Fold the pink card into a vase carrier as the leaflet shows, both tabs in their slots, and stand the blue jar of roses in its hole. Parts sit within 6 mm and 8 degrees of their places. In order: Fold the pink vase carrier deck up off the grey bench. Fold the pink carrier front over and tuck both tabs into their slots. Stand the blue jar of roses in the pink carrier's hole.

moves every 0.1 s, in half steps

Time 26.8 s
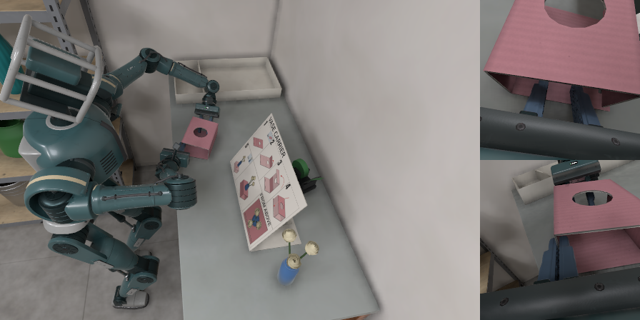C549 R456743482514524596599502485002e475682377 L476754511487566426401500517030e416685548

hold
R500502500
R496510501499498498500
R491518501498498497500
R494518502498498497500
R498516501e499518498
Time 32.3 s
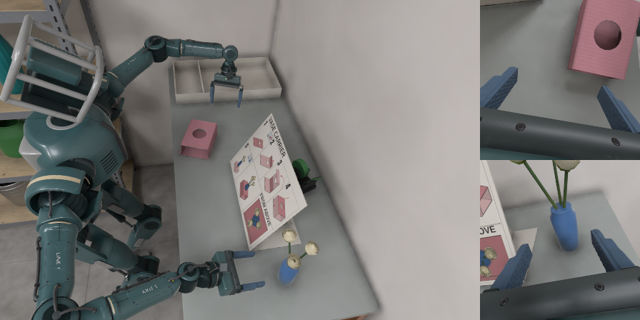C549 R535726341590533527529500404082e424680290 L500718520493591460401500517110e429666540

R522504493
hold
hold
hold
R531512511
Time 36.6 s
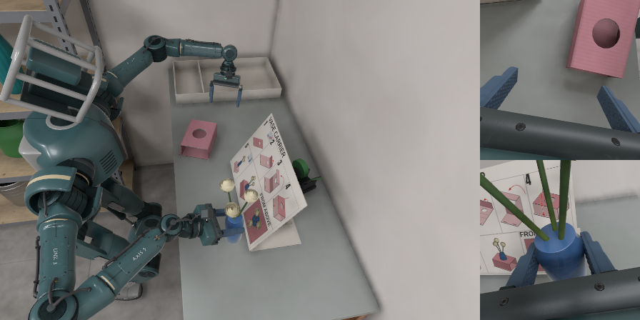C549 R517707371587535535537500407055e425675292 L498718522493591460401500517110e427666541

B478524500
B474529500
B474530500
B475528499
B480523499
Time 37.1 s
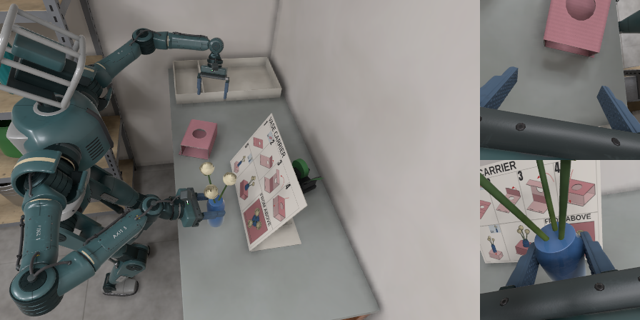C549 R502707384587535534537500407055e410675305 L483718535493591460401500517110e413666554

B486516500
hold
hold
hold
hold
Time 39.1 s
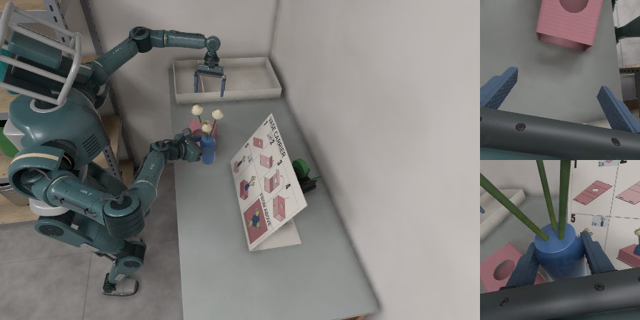C549 R489707454570535562566500425055e447666346 L481718538493591460401500517110e409666557

R469506606500486500500
R467508607500488500500
R466508606500490500500
R465508607502490499500
R463510605502490499500
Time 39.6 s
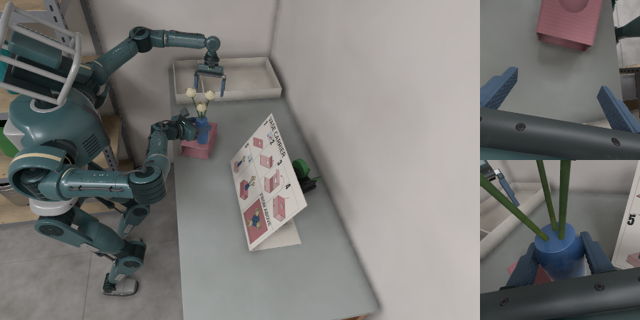C549 R480710483564534569573500432055e455668371 L481718538493591460401500517110e409666557

R465510600500490500500
R473508575500492500500
R483506547
R493504519
hold
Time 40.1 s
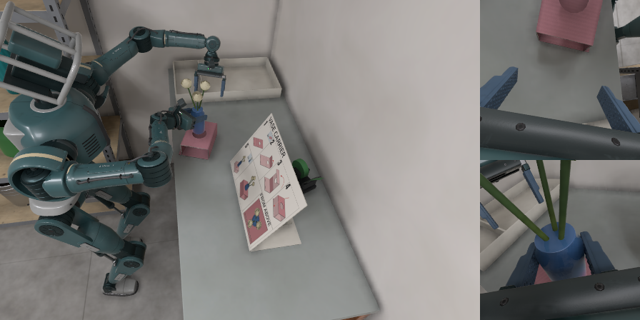C549 R475712498561534572576500435055e456671387 L481718538493591460401500517110e409666557

R500498500500498500500
hold
hold
hold
hold
R503512505
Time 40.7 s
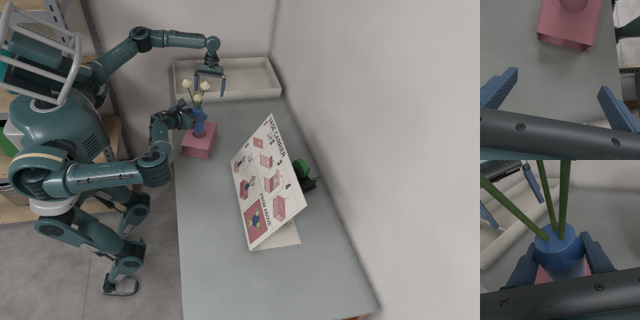C549 R475712498560534572577500436055e456671387 L481718538493591460401500517110e409666557

R505526511
R503534508
R501536502
R500546500
R500554500
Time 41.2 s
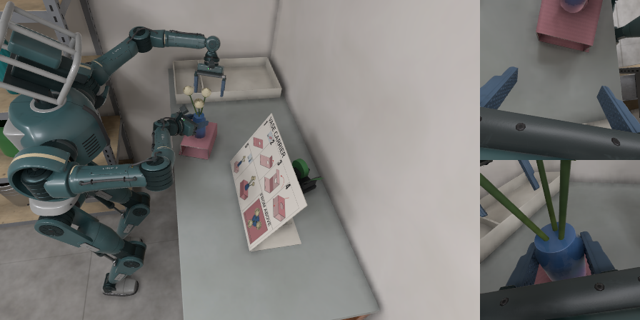C549 R476723499560534572577500436055e456678389 L481718538493591460401500517110e409666557

R500558500e500536507 Le500500500
R499554498
R499542498
R499528498
R500516500
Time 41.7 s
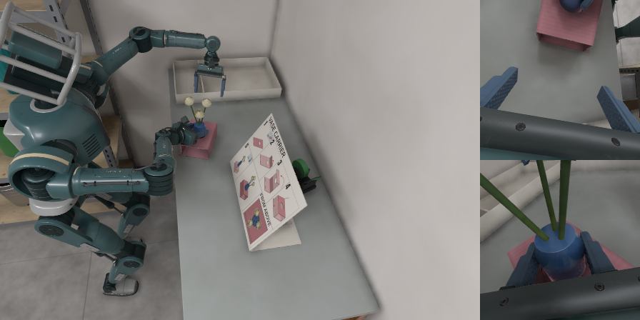C549 R476734499560534572577500436055e456687390 L481718538493591460401500517110e409666557

R500508500500500500521
hold
hold
hold
R498500497
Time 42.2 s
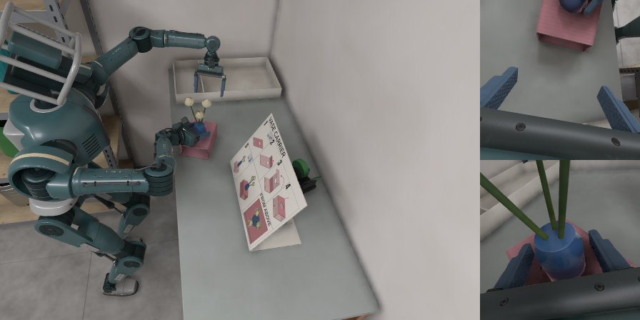C549 R476735499560534572577500436076e456688391 L481718538493591460401500517110e409666557

R486490483
R470480465
R456468447
R447462437
R445456433
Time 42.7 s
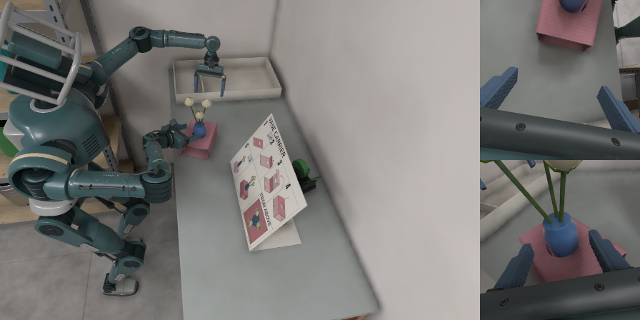C549 R466728487560534572577501436076e457684382 L481718538493591460401500517110e409666557

R446454435
R458464451
R474478471
R488488489499500498500
R495496496
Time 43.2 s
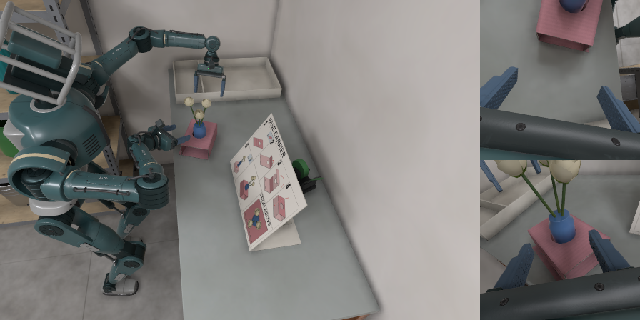C549 R458721478560534572577500436076e457678374 L481718538493591460401500517110e409666557

hold
hold
hold
hold
hold
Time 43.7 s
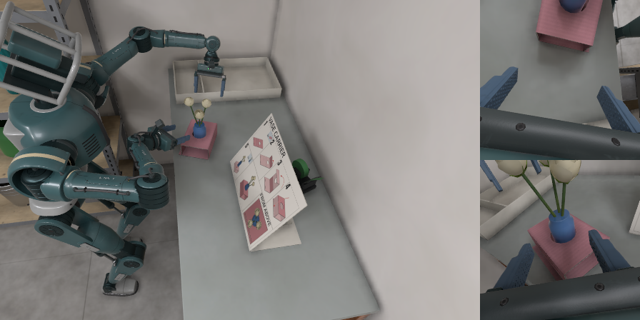C549 R458721478560534572577500436076e457678374 L481718538493591460401500517110e409666557

hold
hold
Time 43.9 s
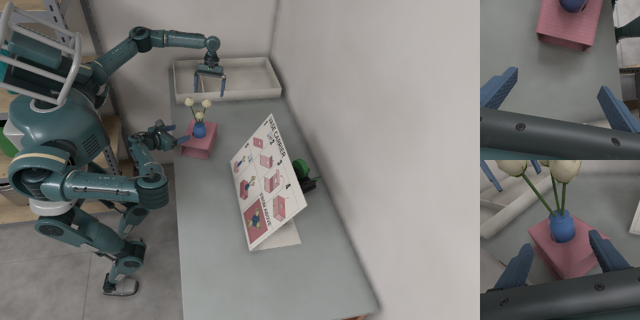C549 R458721478560534572577500436076e457678374 L481718538493591460401500517110e409666557

hold
hold
hold
hold
hold
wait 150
done
